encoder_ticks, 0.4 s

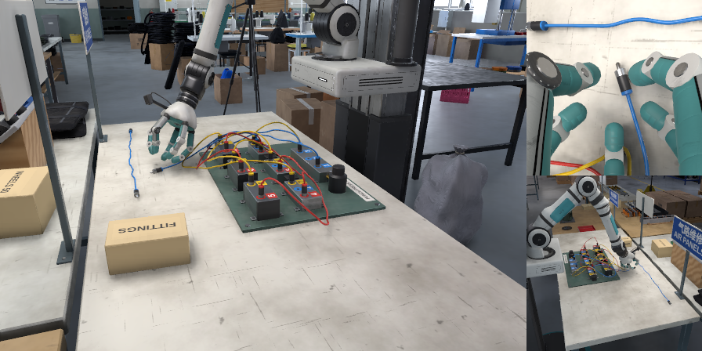R joints -2 42 117 123 25 27, 636 113 51, 52 37 -77, -63 -45 -64, 48, tips 0 -32 147, 31 -10 147, 19 26 147, -19 27 146, -32 -10 146. Torso joints 728. Base. Camera 738 1217 437, -31 -87 -39, -94 34 0
2021,2528,3381,3450,2332,2361,48,0,-32,147,31,-10,147,19,26,147,-19,27,146,-32,-10,146,728,0,0,2048

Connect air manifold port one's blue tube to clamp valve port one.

2013,2584,3343,3494,2340,2320,30,0,-21,147,20,-6,147,12,17,147,-13,18,146,-21,-7,146,728,0,0,2048
